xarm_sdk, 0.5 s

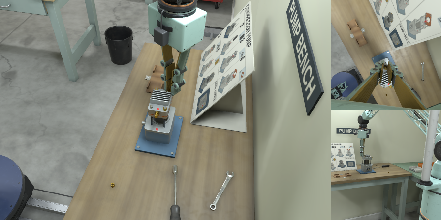R 938 215 187, 0 0 -100, 83 -55 0, 13. Base. Camera 1027 -374 725, -12 67 -74, 98 20 2
arm.set_servo_cartesian([937.8, 214.5, 186.9, -180.0, 0.1, 56.4])
arm.set_gripper_position(65)
base.move(0.0, 0.0, 0.0)

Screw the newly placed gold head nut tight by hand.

arm.set_servo_cartesian([929.4, 216.3, 186.6, -179.9, 0.1, 101.1])
arm.set_gripper_position(71)
